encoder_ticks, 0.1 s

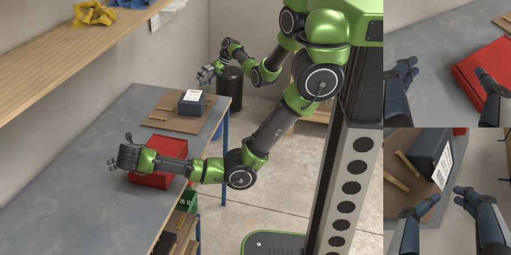R joints 61 28 71 29 -99 -103, 493 -589 128, 68 63 -37, 18 35 92, 23, tips 0 -21 146, 12 20 146, -12 20 146. L joints 7 24 80 59 -105 32, 681 115 145, 56 -52 -64, -73 -68 -8, 110, tips 0 64 145, 12 -63 146, -12 -63 147. Torso joints 632. Base. Camera 265 1180 1026, 13 -82 -55, -99 -14 -2
2740,2367,2855,2383,917,872,23,0,-21,146,12,20,146,-12,20,146,2123,2321,2963,2722,851,2414,110,0,64,145,12,-63,146,-12,-63,147,632,0,0,2048

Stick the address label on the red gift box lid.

2751,2432,2712,2372,900,815,24,0,-21,146,12,20,146,-12,20,146,2123,2321,2963,2722,851,2414,109,0,64,145,12,-63,146,-12,-63,147,632,0,0,2048
